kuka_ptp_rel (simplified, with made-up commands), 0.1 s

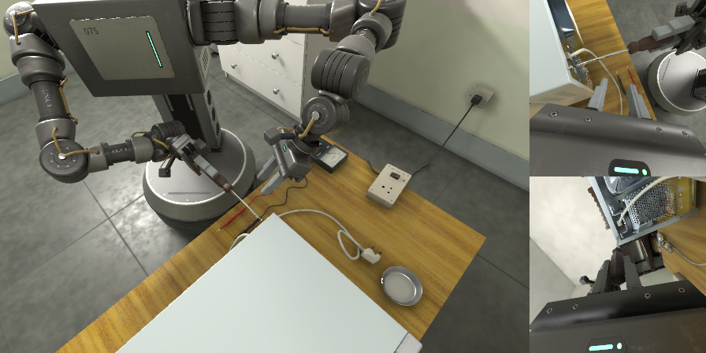R joints 61 -12 -119 103 75 -53 -55, 423 242 254, 69 72 0, -13 13 -98, 22. L joints 112 79 -108 116 -56 25 -122, 454 367 268, 21 -60 -77, -97 -24 -8, 35. Torso joints 431. Camera 821 407 801, -58 -6 -81, -3 100 -6

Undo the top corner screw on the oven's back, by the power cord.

R: PTP_REL {A1 -0.64, A2 0.22, A3 -0.27, A4 1.34, A5 2.05, A6 0.31, A7 -2.60}
R: GRIP(12.3)
L: PTP_REL {A1 0.07, A2 0.03, A3 0.05, A4 0.15, A5 -0.05, A6 -0.06, A7 0.11}
